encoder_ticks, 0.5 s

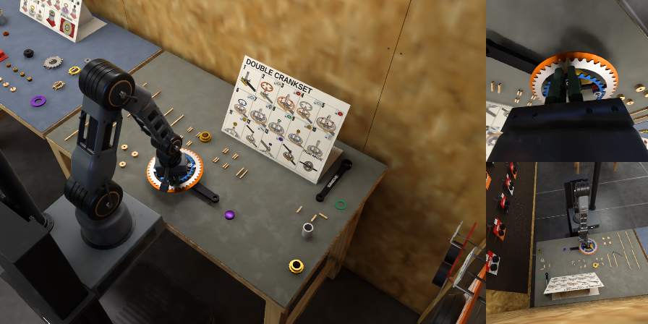R joints 4 18 145 -1 17 136, 324 -20 75, 0 0 -100, -65 76 -1, 8. Torso joints 584. Base. Camera -278 -723 1273, 51 36 -78, 58 -82 0
2095,2254,3697,2039,2239,3596,8,584,0,0,2048

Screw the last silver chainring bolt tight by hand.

2077,2254,3702,2036,2234,3977,0,584,0,0,2048
